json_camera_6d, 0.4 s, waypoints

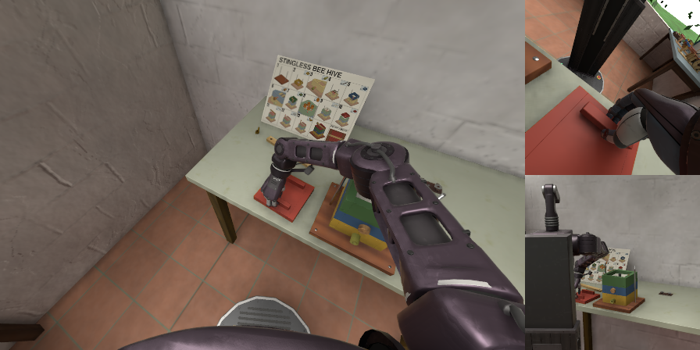R 50 85 696, 11 47 88, -56 76 -33, 12, tips 13 27 104, 20 51 105, 5 51 105, -8 33 53, -18 33 48. Base. Camera 645, 0 -60 -80
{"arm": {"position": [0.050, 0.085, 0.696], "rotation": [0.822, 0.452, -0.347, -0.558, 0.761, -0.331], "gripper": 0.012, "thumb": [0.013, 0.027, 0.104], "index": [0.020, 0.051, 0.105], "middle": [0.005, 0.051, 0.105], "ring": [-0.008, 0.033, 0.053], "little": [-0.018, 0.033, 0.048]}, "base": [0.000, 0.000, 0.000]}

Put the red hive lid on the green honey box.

{"arm": {"position": [0.049, 0.051, 0.651], "rotation": [0.764, 0.514, -0.391, -0.630, 0.727, -0.274], "gripper": 0.000, "thumb": [0.016, 0.051, 0.093], "index": [0.018, 0.040, 0.100], "middle": [0.004, 0.039, 0.099], "ring": [-0.008, 0.033, 0.051], "little": [-0.017, 0.033, 0.045]}, "base": [0.000, 0.000, 0.000]}
